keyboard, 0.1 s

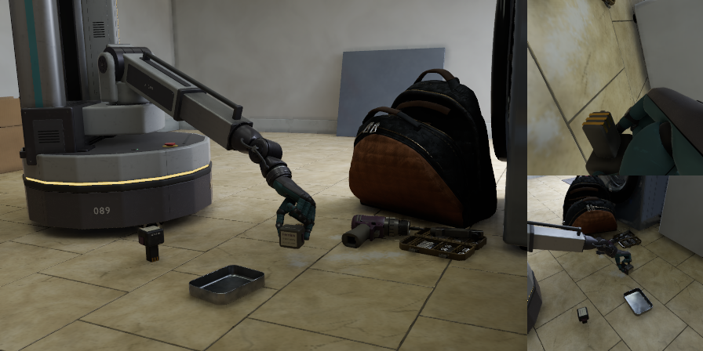R 65 390 1280, -21 84 -50, 93 2 -36, 26, tips 15 14 122, 15 76 123, 7 33 70, -8 28 64, -17 31 57. Camera 478, -1 19 98, 100 3 0

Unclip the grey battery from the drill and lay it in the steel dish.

> a19 r1 s14 q1 x15 thumb 1 1 0
